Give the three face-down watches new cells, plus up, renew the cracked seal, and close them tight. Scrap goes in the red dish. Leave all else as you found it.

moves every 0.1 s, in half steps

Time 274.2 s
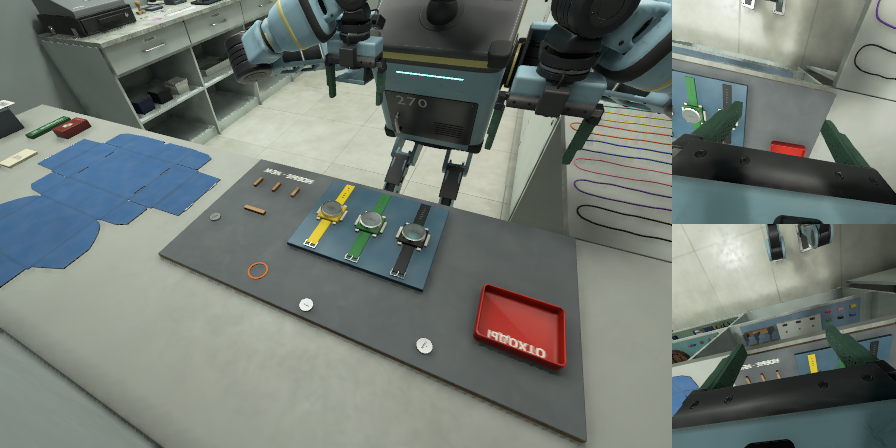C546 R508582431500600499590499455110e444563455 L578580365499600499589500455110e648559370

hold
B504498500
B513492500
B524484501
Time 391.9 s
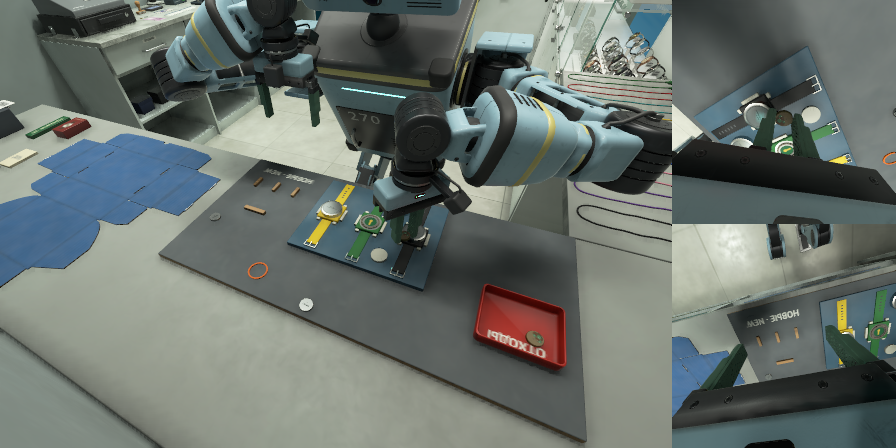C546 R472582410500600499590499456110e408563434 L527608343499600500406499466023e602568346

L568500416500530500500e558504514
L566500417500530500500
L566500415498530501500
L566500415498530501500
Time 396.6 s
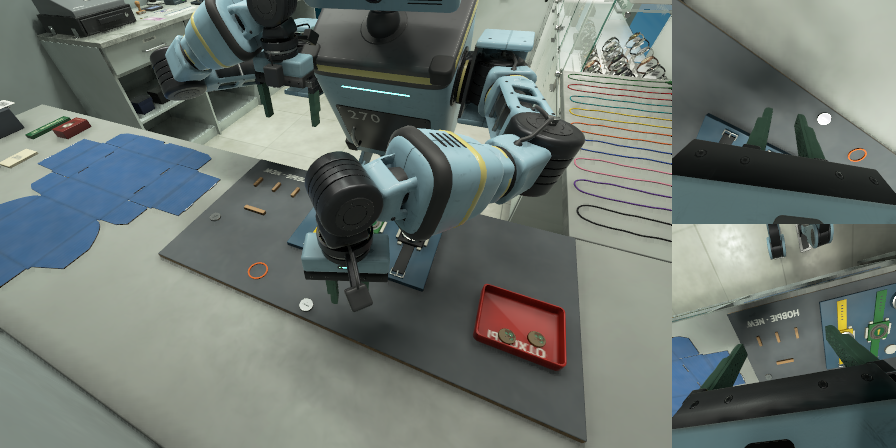C546 R472582410500600500590500456110e408562434 L496610315500600500400500508032e569567346

L411512517498494501500
L423518514499494503500
L444520511501492502500
L466516506500492500500
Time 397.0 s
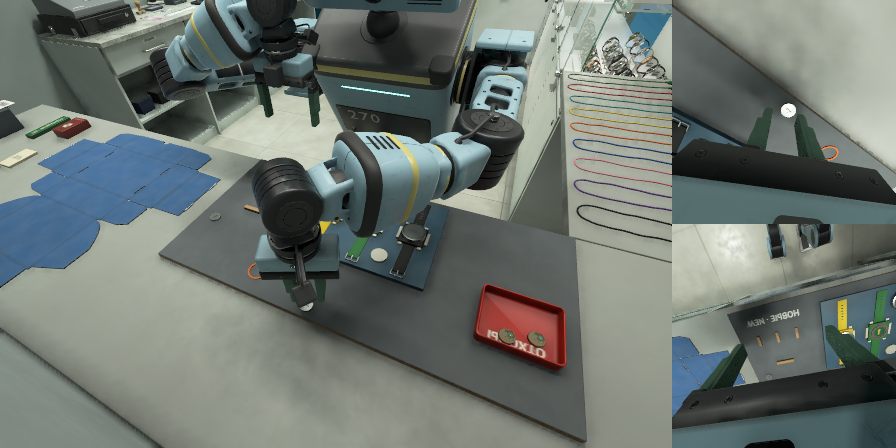C546 R472582410500600500590499456110e408562434 L481614319499600501400499502032e552568352

L484510503
hold
hold
hold
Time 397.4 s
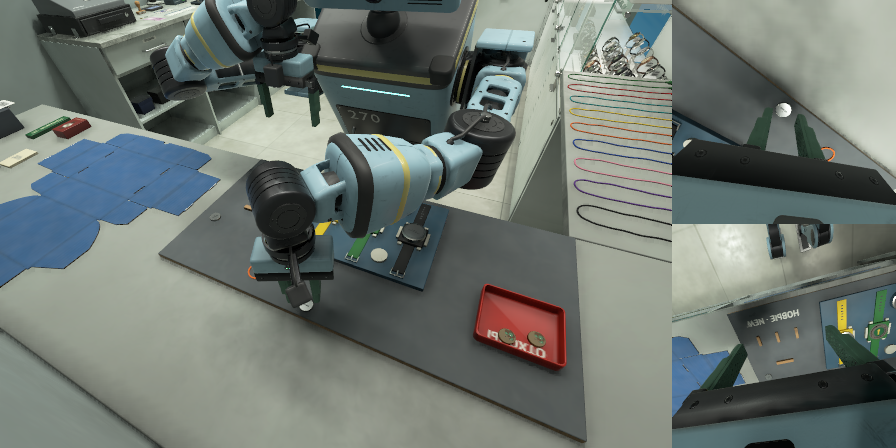C546 R472582410500600499590499456110e408562434 L480615319499600500400499501032e550569353

L502512499
L502522499
L502526499
L500522500
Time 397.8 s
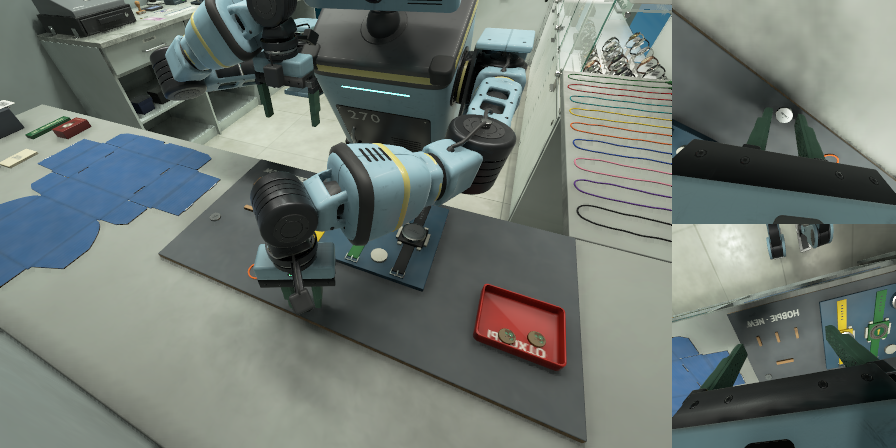C546 R472582410500600500590499456110e408562434 L481619319499600500400499501032e550571353

L500516500
L500508500
L501506502
L499506503
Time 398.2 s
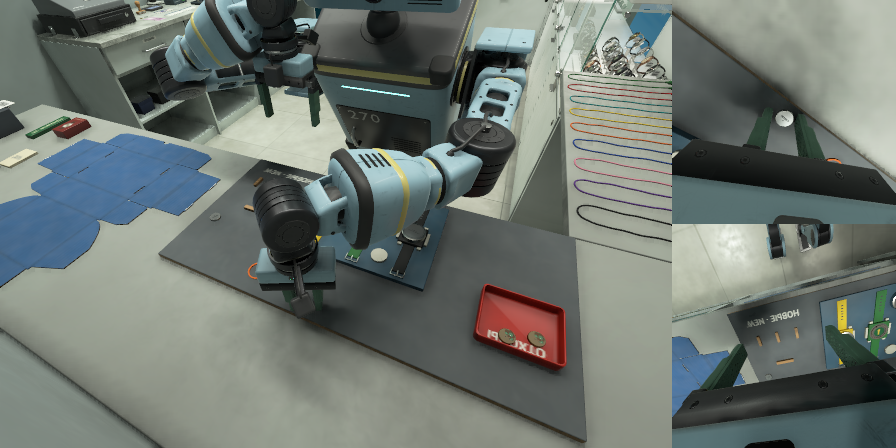C546 R472582410500600499590499456110e408562434 L481621319499600500400499501032e551572352

L500504500500500500493
hold
hold
hold
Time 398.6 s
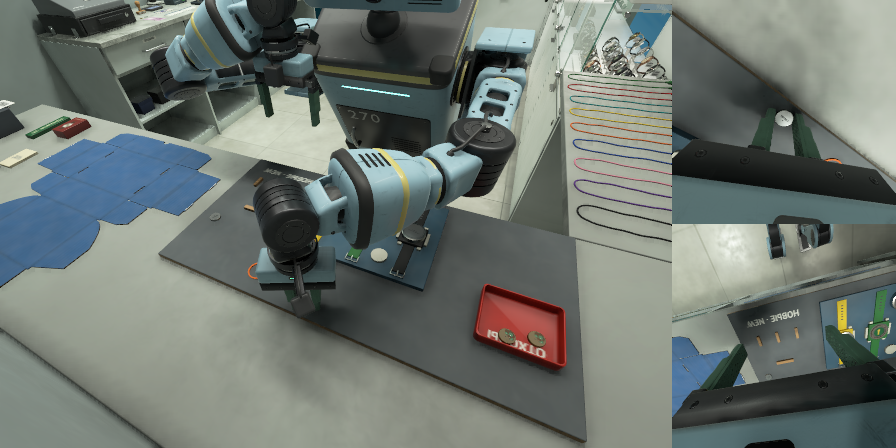C546 R472582410500600499590499456110e408562434 L481621319499600500400499501025e551572352

L500504500500500500495
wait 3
L500502500
L500496500
L501482502500506500500
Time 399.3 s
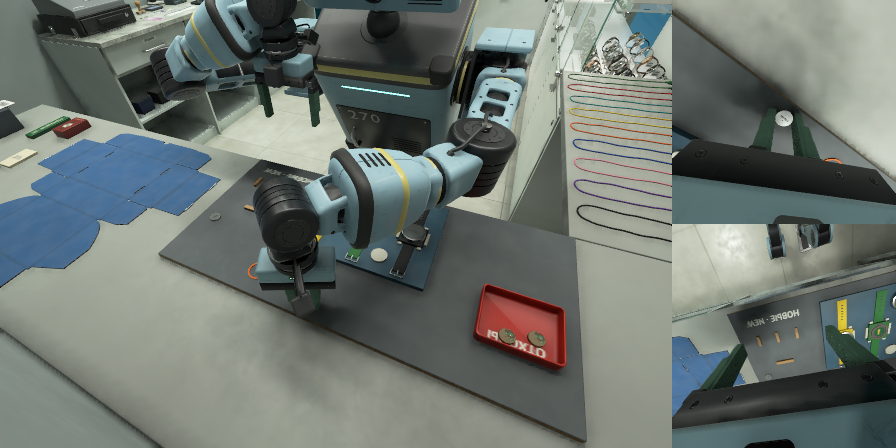C546 R472582410500600500590499456110e408562434 L481620319499600500400499502023e551572352

L505462507500516500500
L516448521500524500500
L528442540500526500500
L541454559502526499500
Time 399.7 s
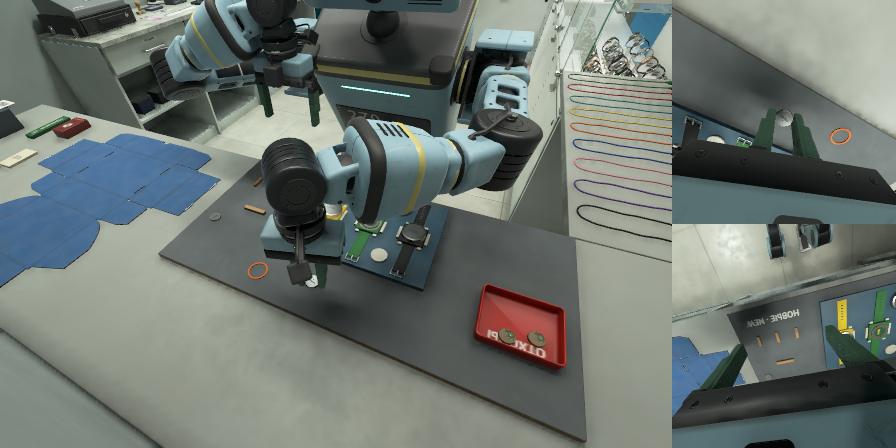C546 R472582410500600499590499456110e408562434 L485609325499600499402499519023e557567350

L549476573502526499500
L554492579502526499500
L556498580502526499500
L556502580502526499500e565500489
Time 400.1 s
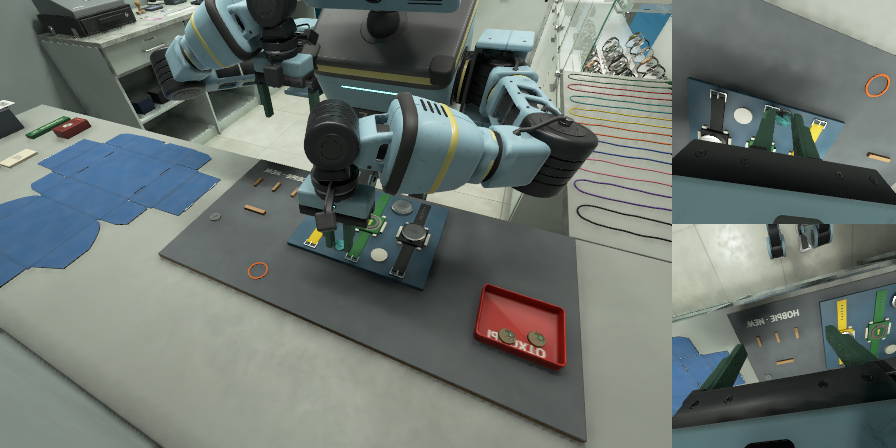C546 R472582410501600499590499456110e408562434 L497607342499600499408499539023e573567346

L555502583502526499500e558502492
L554500579502526499500e546506495
L549500573502526499500e540500498
L541502561504526498500e528504499
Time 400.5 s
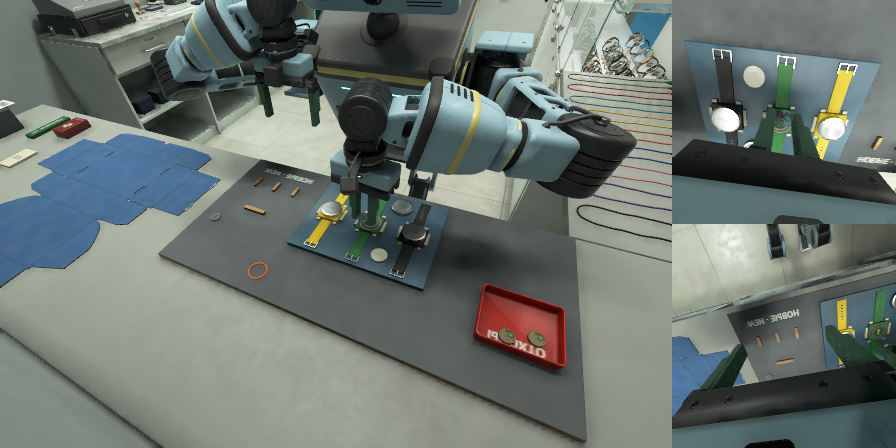C546 R472581410500600499590499456110e408563434 L509607358499600499417499556023e584567344

L529500542502526499500e515506500
L517502525502520499500e509500500
Le504500500
hold
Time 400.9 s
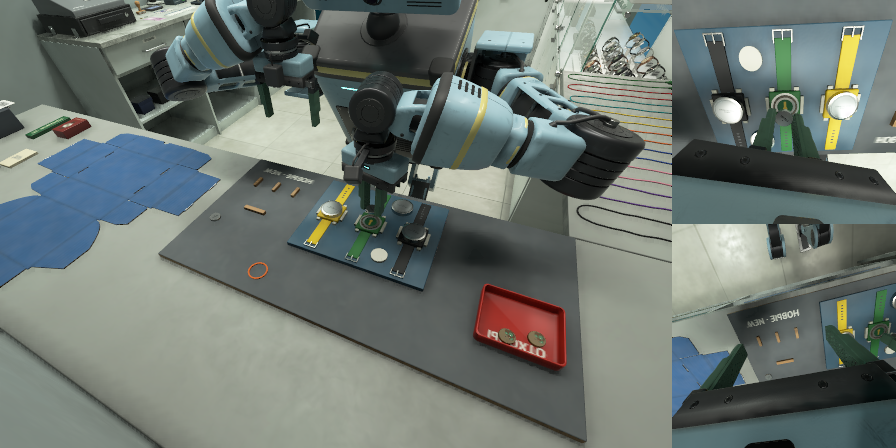C546 R472582410500600499590499456110e408563434 L512607363499600500424499565023e587568344

hold
hold
hold
L498512501
L498526501
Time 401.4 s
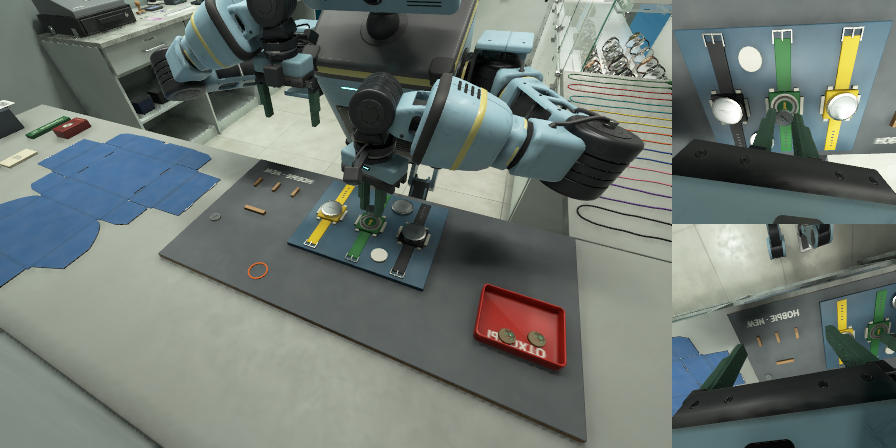C546 R472582410500600499590499456110e408563434 L512608363499600500424499565023e587569344

L500528500
L500524500
L500518500
L500510500
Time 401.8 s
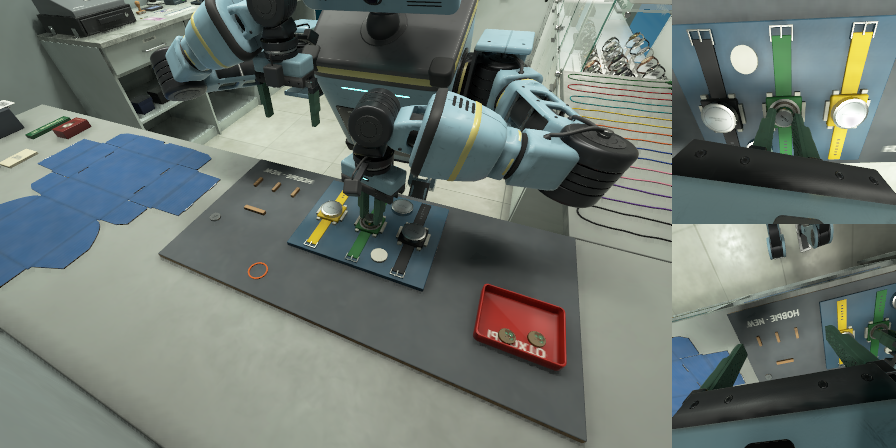C546 R472582410500600500590499456110e408563434 L512613363499600500424499565023e587572344

L500506500
L500506500500500500515
L500504500500500500506
hold
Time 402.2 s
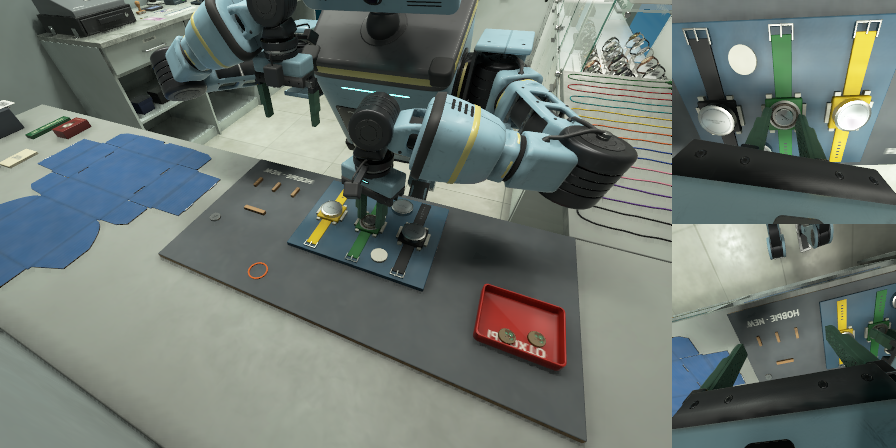C546 R472582410500600499590499456110e408563434 L512615363499600500424499565038e587572344

hold
L500500500500494500500
L500500500500458500500
L500500500500418500500
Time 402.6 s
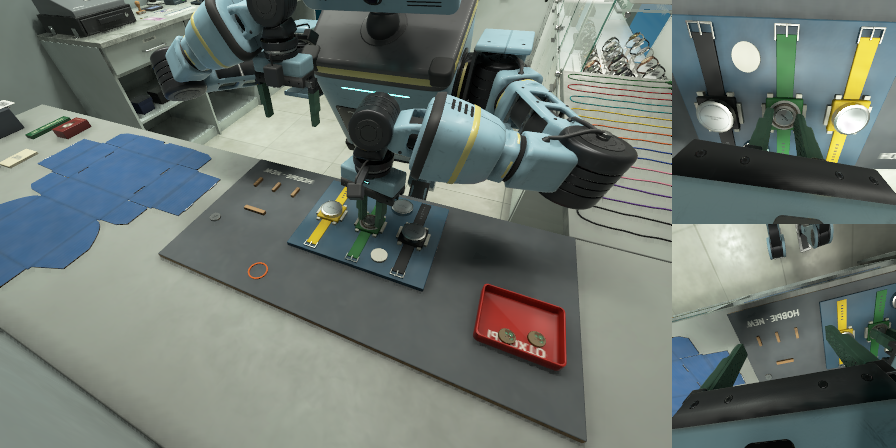C546 R472582410500600499590499456110e408563434 L512615363499600500416499554029e587572344

L500500500500400500500
L500500500499398498500e500488500
L500500500499398498500
L500500500500398500500
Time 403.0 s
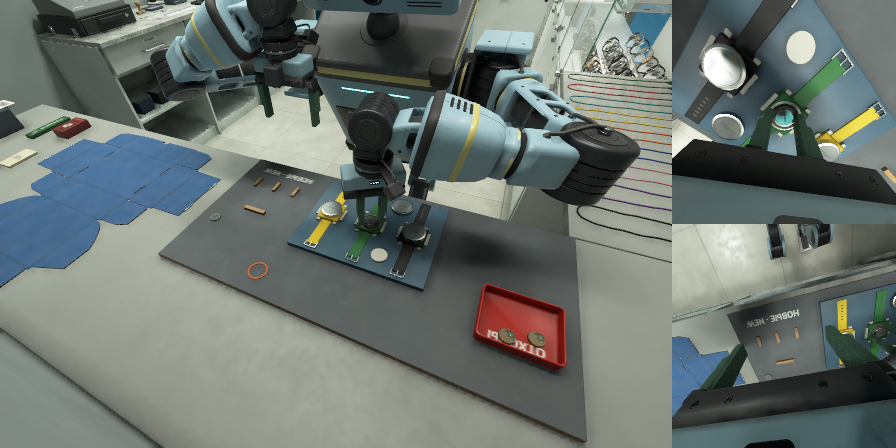C546 R472582410500600500590499456110e408563434 L512615363499600500402499480029e587571344

L500500500500398500500
L499500498500404500500
L498500496500440500500
L498500496500480500500
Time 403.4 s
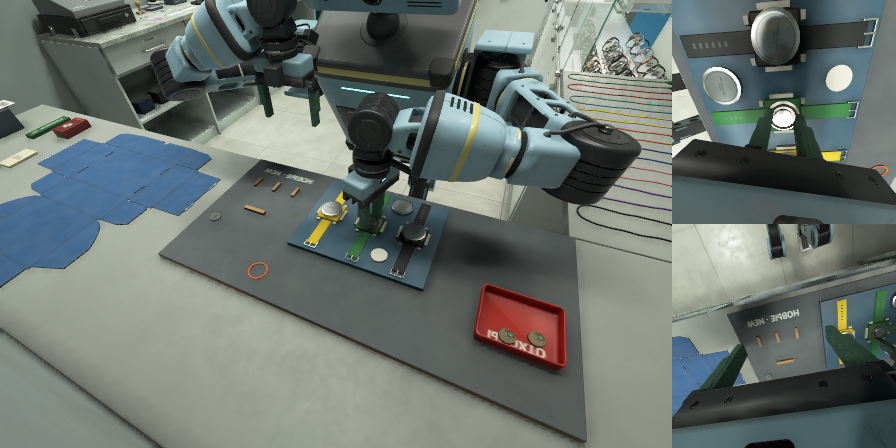C546 R472582410500600499590499456110e408563434 L512615363499600500434499425029e587570344

L501500502
L505498507
L505494507
L501488502
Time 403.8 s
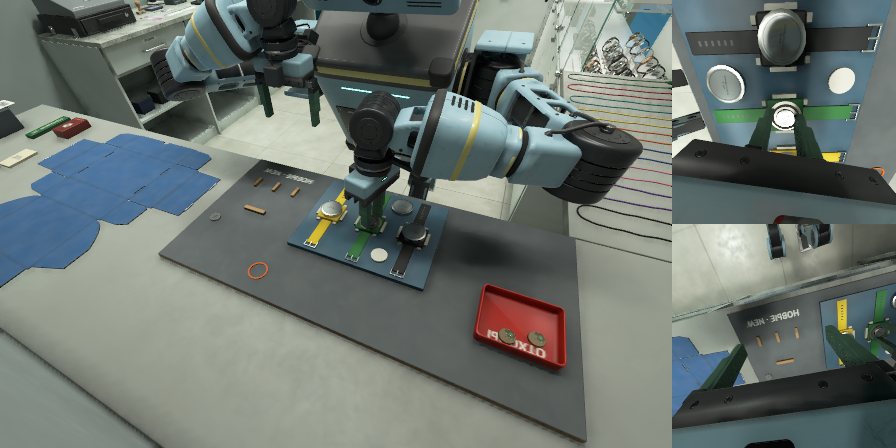C546 R472582410500600499590499456110e408563434 L512614363499600500434499424029e587570344

L498482496
L497478497
L497486499
L500496500
